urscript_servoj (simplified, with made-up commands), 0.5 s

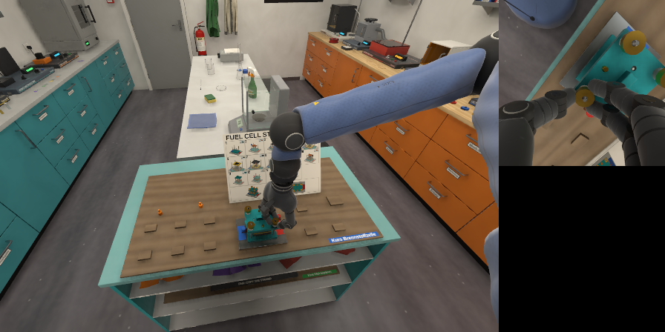R joints 103 35 -113 133 -72 -3 145, 540 -127 130, 1 0 -100, 76 65 0, 12, tips 0 -17 177, 15 17 178, -15 16 178. Torso joints 771. Base. Head -4 42. Camera 140 -11 753, 74 -4 -67, -6 -100 0
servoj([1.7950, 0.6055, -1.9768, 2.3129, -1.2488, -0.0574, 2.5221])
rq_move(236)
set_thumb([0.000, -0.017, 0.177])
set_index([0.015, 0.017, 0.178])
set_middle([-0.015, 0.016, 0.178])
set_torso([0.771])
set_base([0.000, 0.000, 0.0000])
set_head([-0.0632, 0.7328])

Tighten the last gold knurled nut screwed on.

servoj([1.7852, 0.6051, -1.9674, 2.3101, -1.2580, -0.0602, 2.8519])
rq_move(255)
set_thumb([0.000, 0.001, 0.169])
set_index([0.015, 0.002, 0.173])
set_middle([-0.015, 0.004, 0.173])
set_torso([0.773])
set_base([0.000, 0.000, 0.0004])
set_head([-0.0657, 0.7327])
